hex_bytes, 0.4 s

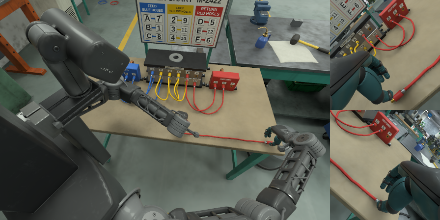R 534 755 349, 7 100 4, -1 -4 100, 28, tips 15 25 124, 24 69 126, 6 68 125, -10 40 66. L 79 740 420, -8 100 6, -28 4 -96, 28, tips 15 -26 124, 24 -69 126, 6 -69 125, -10 -41 67. Base. Camera 1652, 0 82 58, 100 0 0

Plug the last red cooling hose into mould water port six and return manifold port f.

6FC94F84784482095EB4E8008008008008008008008008008008008007DB7298C27B6817683B47800800800800800800800800800800800800800800800
